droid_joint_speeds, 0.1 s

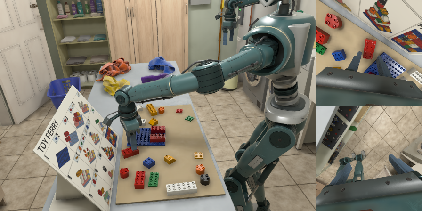R joints -13 117 19 123 -65 80 -142, 346 -333 249, 0 0 -100, 0 -100 0, 110. L joints 93 76 -112 71 -82 71 -132, 426 573 56, 0 -1 -100, 81 -59 1, 45. Torso joints 437. Base. Camera -108 1189 644, 48 -74 -47, -85 -52 -5

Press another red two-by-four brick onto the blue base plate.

[0.00, 0.00, 0.00, 0.00, 0.00, 0.00, 0.00, 0.00, -0.01, -0.05, -0.03, -0.15, 0.06, -0.06, 0.01, 0.60, -0.001, 0.000, 0.000, 0.00]
